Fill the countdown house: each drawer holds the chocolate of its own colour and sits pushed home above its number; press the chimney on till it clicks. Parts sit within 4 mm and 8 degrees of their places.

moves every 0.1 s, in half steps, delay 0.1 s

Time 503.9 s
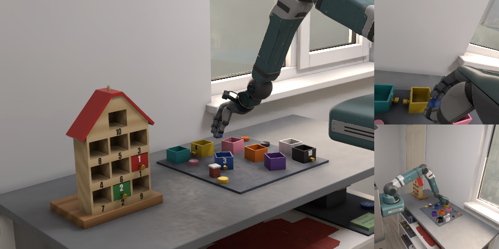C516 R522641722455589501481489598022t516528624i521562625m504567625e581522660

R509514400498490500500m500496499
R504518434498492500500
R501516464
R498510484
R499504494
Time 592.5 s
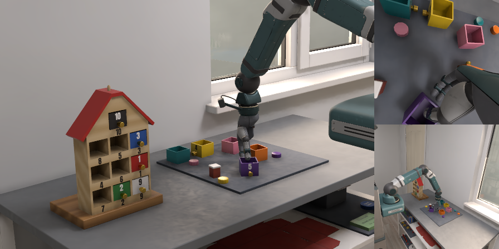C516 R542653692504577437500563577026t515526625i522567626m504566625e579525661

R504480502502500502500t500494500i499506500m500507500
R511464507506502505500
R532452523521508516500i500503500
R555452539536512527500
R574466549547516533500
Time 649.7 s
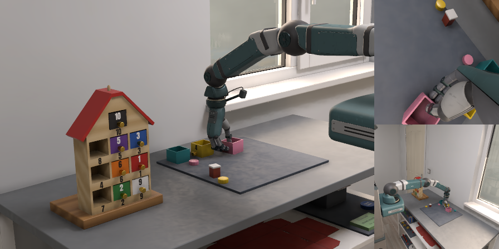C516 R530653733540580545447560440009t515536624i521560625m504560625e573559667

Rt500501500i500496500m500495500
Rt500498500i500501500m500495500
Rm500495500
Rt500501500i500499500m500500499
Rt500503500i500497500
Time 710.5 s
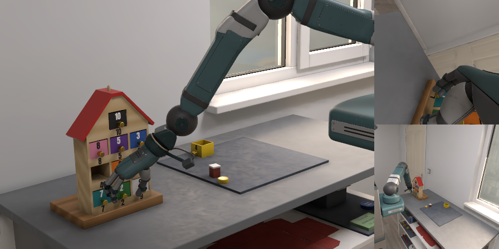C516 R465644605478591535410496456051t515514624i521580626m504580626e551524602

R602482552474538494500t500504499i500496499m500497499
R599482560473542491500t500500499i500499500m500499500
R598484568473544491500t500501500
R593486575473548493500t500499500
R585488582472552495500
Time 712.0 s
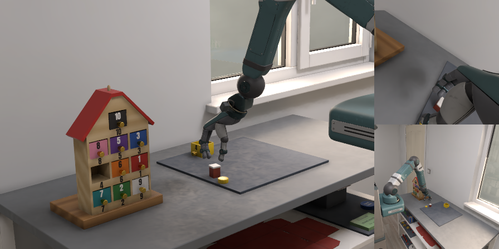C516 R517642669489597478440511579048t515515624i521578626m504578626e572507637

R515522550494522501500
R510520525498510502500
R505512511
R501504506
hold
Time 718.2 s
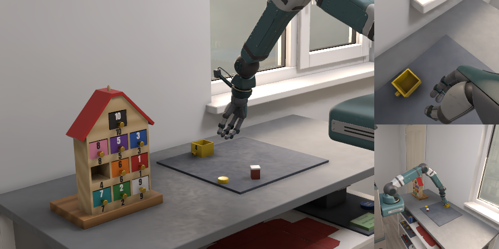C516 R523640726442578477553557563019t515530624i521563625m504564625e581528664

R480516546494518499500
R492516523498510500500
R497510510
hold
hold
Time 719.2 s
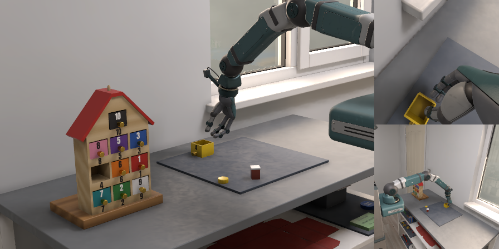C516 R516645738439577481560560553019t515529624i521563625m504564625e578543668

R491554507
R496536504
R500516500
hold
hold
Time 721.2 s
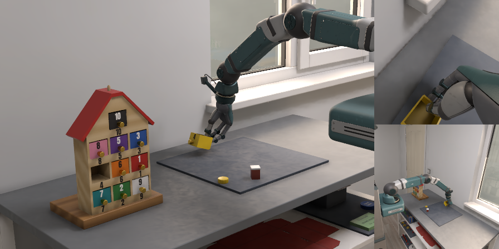C516 R515648739439577481560560553001t515536625i521553625m504552625e578548669

R500484500
hold
R500498500
hold
hold
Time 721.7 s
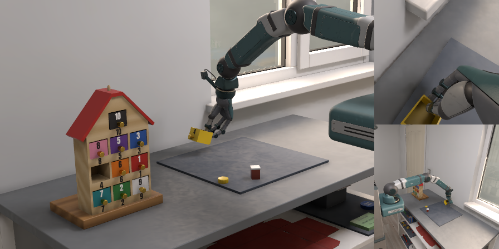C516 R515644739439577481560560553001t515537625i521553625m504552625e578544668

hold
R496498484502492500500
R491496465504484500500
R484492438504472498500
R476490415506460497500
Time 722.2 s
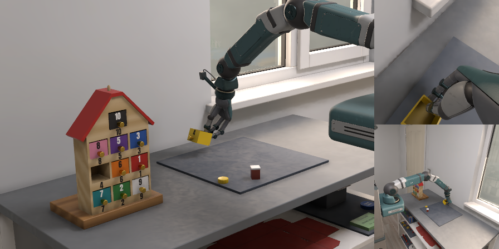C516 R514644733441578478555559559001t515537625i521553625m504552625e577541667

R473490401508454497500
R472492395508452497500
R470494391508450497500
R468496391508448497500
R468500392508448497500
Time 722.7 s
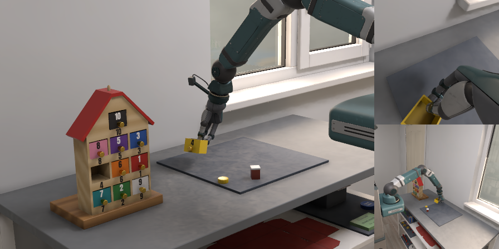C516 R506642702460582460521551584001t515537625i521553625m504552625e572525654

R468502391510448497500
R468508391510446497500
R468514391510446497500
R470520395510450497500
R471526403508454497500
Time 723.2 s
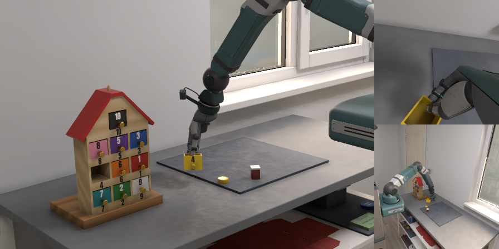C516 R500644676482587455482542589001t515537625i521553625m504552625e567520644

R477532422508462499500
R483536442506472501500
R489530467502486500500
R495522487500496500500t500502499i500499500m500499500
R498512496t500501500m500499500
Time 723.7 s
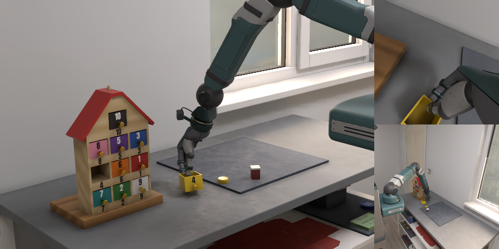C516 R496653661495590456460538583001t515537625i521553625m504552625e560524637

R500506498t500499500i500501500m500501500
R500502500500500500500t500497500i500503500m500503500
Rt500495500i500506500m500506500
Rt500489499i500512500m500513499
Rt500493500m500511500
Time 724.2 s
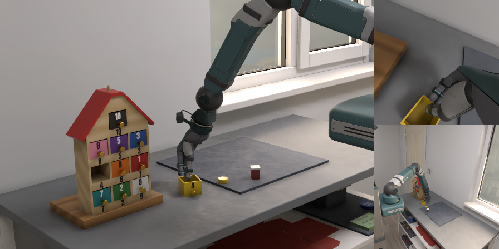C516 R496654661495590456459538583014t515531625i521560625m504559625e559525637

hold
hold
R504480500t500496500i500505500m501505500
R514460501504500504500t500494500i500507500m501507500
R542450504510500517500
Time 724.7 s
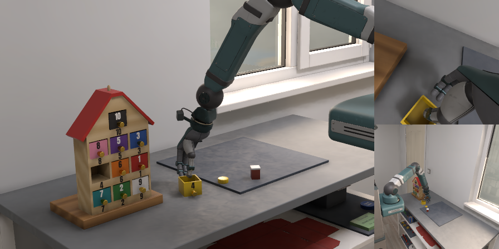C516 R497650661493590457459537583031t515524625i521570625m504570625e561521636

R573452509519500528500
R601468514527502535500
R615486513532504539500
R605502512533504535500
R581514510528504527500
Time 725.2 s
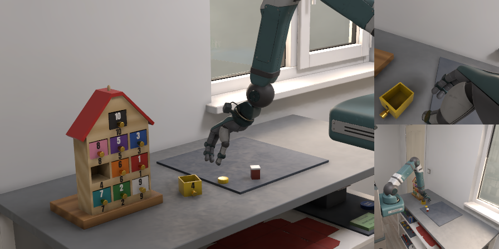C516 R521643665464591481455501589037t515521625i521573625m504573625e572510640

R552522507517504516500
R524522502507502507500
R508514501
R502506500502500502500
hold
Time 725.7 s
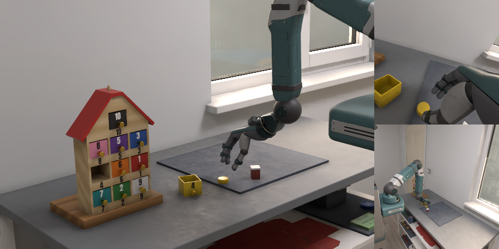C516 R528647666457590489456490589037t515521625i521573625m504573625e570516644

hold
R482506502498498500500
R468516501498496500500
R470534501
R480548500500498500500
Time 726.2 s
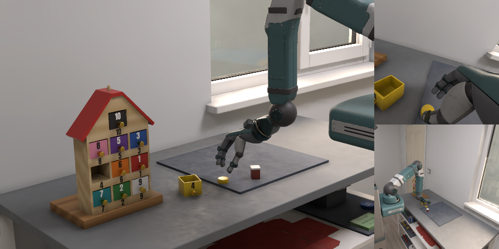C516 R524649666457589488455490589037t515521625i521573625m504573625e568518644

R490542501
R498528500
R502512500500500500500
hold
R500500500t500507500i500495500m500495500
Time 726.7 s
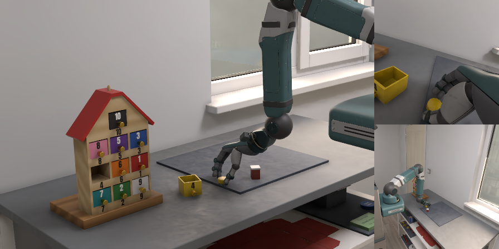C516 R522657666457589488454490588037t515521625i521573625m504573625e564527646

hold
Ri500495500m500495500
Ri500499500m500499500
Rt501505498i500496499m500498499
Rt500504499i500498499
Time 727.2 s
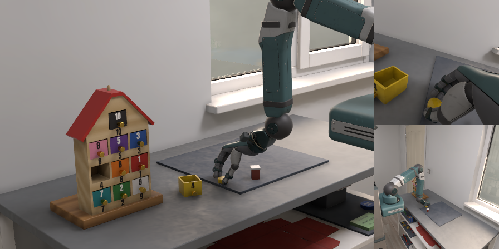C516 R522657666457589487454490588025t515528624i521567625m505568626e564527646

R500496500
R500482500m500497499
R494466497500498500500
R475452488500494500500
R454446476500490500500
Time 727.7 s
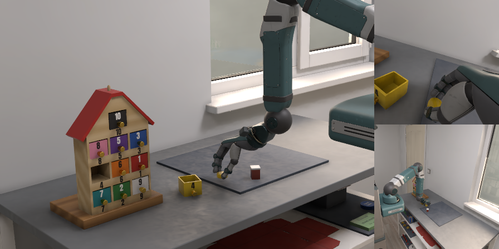C516 R519651665457589487453490588024t515528624i521566624m504568625e566520643

R431456463500484500500
R414472454500482500500
R418488456500484500500
R435500464500488500500
R460508476500492500500t500503499i500499500
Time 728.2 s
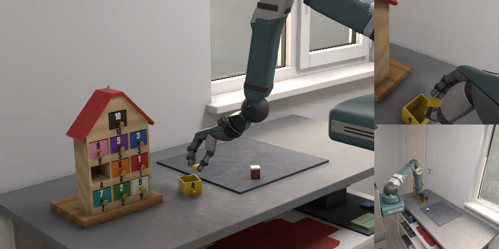C516 R500645654460590481441491580024t515528624i521566624m504568625e562517633

R481510488t500504499
R494508495
hold
hold
R500500500500500500500
R500502500
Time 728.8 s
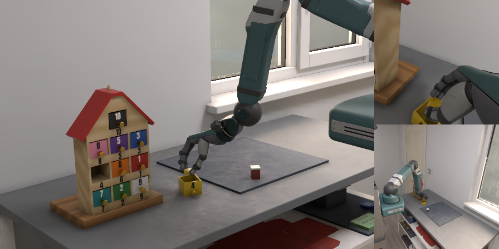C516 R498646653460590480439491579023t515529624i521565624m504568625e561519632

R500510498
R502516498t499502499
R502512498t500501500m500499500
Rt500499500i500501500m500501500
R500500500t500497500i500504500m500503500
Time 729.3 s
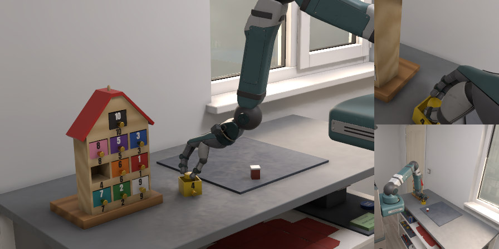C516 R498649653460590480439491579024t515528624i521565624m504568625e560521633

Rt500495500i500505500m500505500
Rt500495500
Rt500495501i500503501m500502500
R500500500i500503501
R502500502t500494500i500507501m500504500
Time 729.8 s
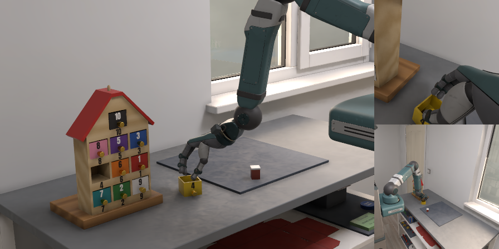C516 R498649653460590480439491579035t515522624i521571625m504573625e560521633

R513498509500502500500t500488500i500513500m500511500
R523494516500506500500
R523494516
R519496514500504500500
hold
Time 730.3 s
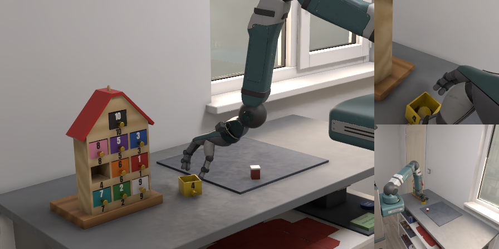C516 R502648656460590481442491581059t515510625i521584625m504584625e561520634

R504500504
hold
hold
R479498512
R460502522
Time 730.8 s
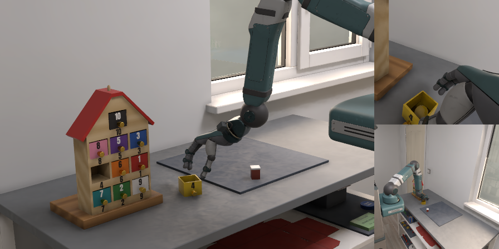C516 R502648657460590482443491581060t515510625i521584625m504584625e562519635

R456518524
R464534523
R479536514
R493528505
R500514502
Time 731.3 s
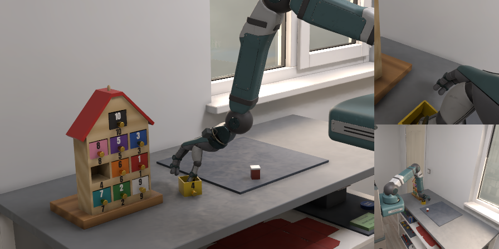C516 R493654662460590482443491581060t515510625i521584625m504584625e559527637

hold
hold
R498502500
R496500498
R494500497
hold
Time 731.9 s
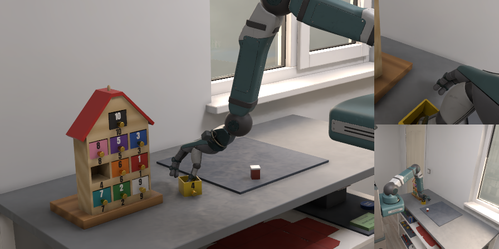C516 R493655661460590481442491581060t515509625i521584625m504584625e558529637

R498500500
R500498500t499500499
R502488500
R504476500
R513464493
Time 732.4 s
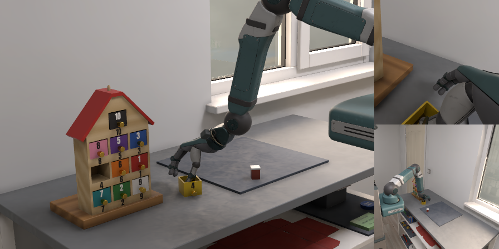C516 R492653661459590482442491581060t515510624i521584625m504584625e559527636

R524460484t500500501
R535474473500498500500
R541492466
R535502471500498500500
R522504482
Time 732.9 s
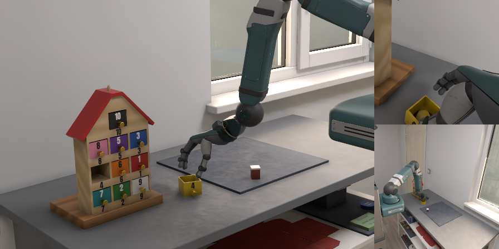C516 R501647655459589481441490580060t515509625i521584625m504584625e561519634

R509502491
hold
hold
hold
R498494498508492497500
R496488496517482492500
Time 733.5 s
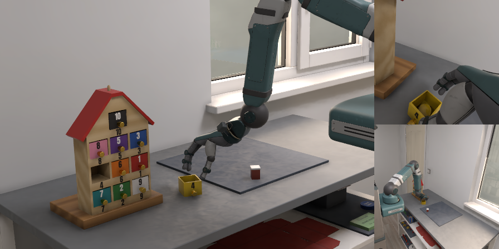C516 R502647654461590482439489579060t515509625i521584625m504584625e562519633

R495486491529470487500
R495486487538460483500
R493488487542454482500
R493488487544454482500
R493490485544454482500
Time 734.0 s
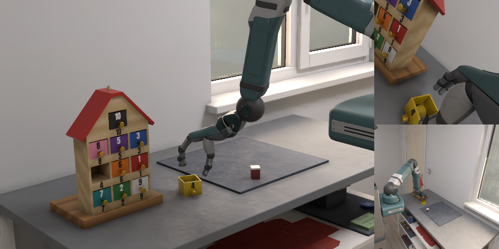C516 R502644652476597501416479550060t515510625i521584625m504584625e563515631

R494490483546452482500
R495492485546452482500
R497494486546454484500
R497496486544454484500
R495500485544456484500
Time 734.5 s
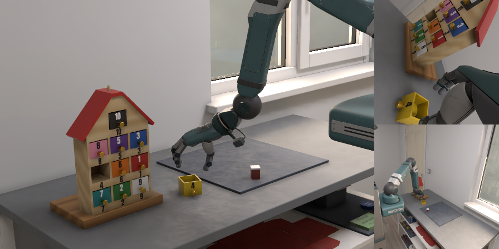C516 R501642649484593534401483500060t515510625i521584625m504584625e562513626

R497522488539460488500
R499548490531470491500
R499564494517482494500
R498564498506492499500
R500550498502498500500
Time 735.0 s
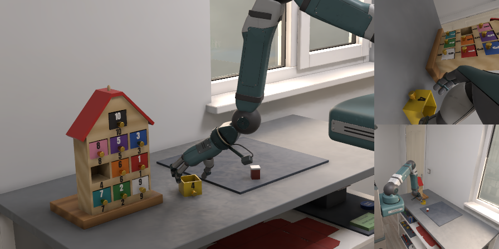C516 R500652648480582554405497470060t515510625i521584625m504584625e557520625

R502530498t500504500i500495500m500495500
R502514498
Ri500495500m500495500
R500500500t500504500i500495500m500495500
Rt500504500i500495500m500495500
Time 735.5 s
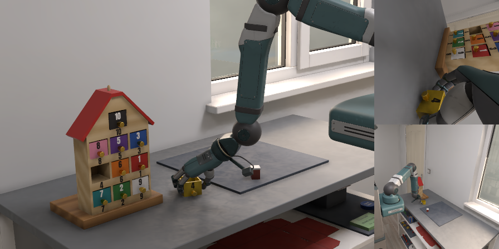C516 R500658648480582554405497469050t515513625i521578625m504579626e554527626

Rt500499500i500499500m500499500
Rt501505499i500498500m500499499
Rt501510499i499495500m500498499
Rt501515498i499493499m500496499
Rt500513499i499492499
Rt500514498i500490498m500494499
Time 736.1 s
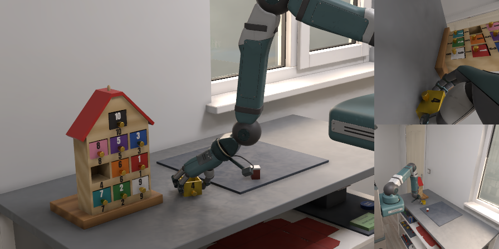C516 R500658648480582554405497469048t515514624i521577626m504578625e554527626

hold
Rm500494499
R500498500
R498488496
R495476487500498500500
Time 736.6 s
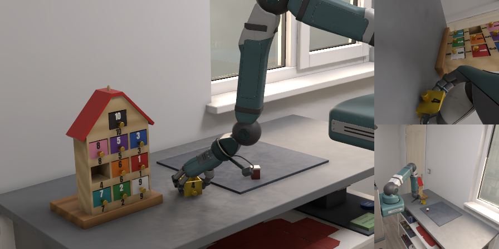C516 R500658648480582554405497469047t515514624i521576625m504577625e554527626

R489466469500492500500
R481458448500488500500
R473454427500484500500
R468454413500480500500
R463456406500478500500
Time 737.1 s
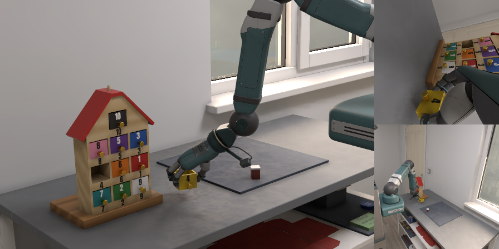C516 R495647634474582552409497459047t515514624i521576625m504577625e557517615

R457458403500478500500
R451462405500480500500
R442466408500480500500
R434470411500482500500
R428472417500484502500
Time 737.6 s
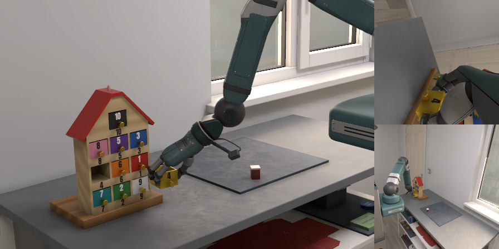C516 R481637610465581546418498443047t515514624i521576625m504577625e558513602

R421476424500486502500
R414480434500490500500
R418486452498494500500
R430490473
R454492494
